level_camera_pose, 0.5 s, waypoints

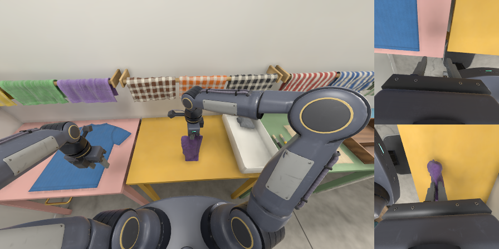R 24 490 356, 0 100 0, -6 0 100, 7. L -375 519 221, 0 100 -1, 100 1 5, 48. Base. Head -3 49. Camera 691, 0 75 66, 100 0 0
R506622339500600500494500600007 L406630305500600499600501505048 B500500500 E500500

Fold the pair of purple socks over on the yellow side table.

R506628346500600500494500600006 E499500
